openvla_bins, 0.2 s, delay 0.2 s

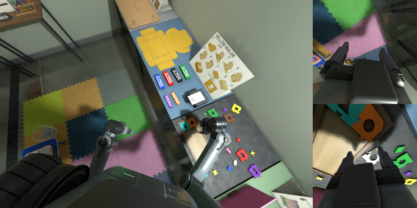R 337 171 772, 0 31 95, 24 -92 31, 75. L -228 189 754, 0 31 95, 96 27 -9, 94. Base. Camera 833, 0 -31 -95

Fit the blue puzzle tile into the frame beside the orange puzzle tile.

168 132 126 128 145 179 205 128 128 128 128 128 128 255 128 128 128
